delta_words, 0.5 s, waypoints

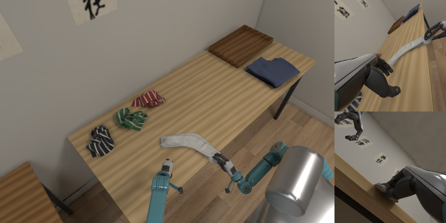R 259 1214 632, -65 19 74, -13 -98 14, 0, tips 15 38 126, 24 52 126, 4 53 127. L -11 1101 491, 3 99 17, -12 17 -98, 46, tips 15 -17 124, 21 -77 125, 4 -77 125. Base. Camera 1223, -1 78 63, 100 2 0

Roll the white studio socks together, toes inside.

R right 5 up 15 near 6 tipnear 9 tipright 8t502527490i496485493m501489495 L right 0 close 1t500500500i500500500m500500500 B500500500
